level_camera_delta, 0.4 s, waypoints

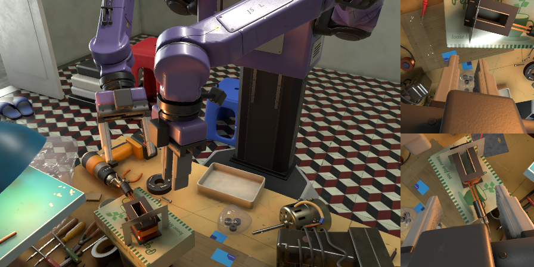R -135 396 552, 21 71 -67, -93 -6 -35, 70. L -44 391 474, -9 99 -6, -56 0 83, 23. Camera 649, 0 54 84, 100 0 0

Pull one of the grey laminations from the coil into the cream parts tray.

R491529469520479502500 L480511496499505501500
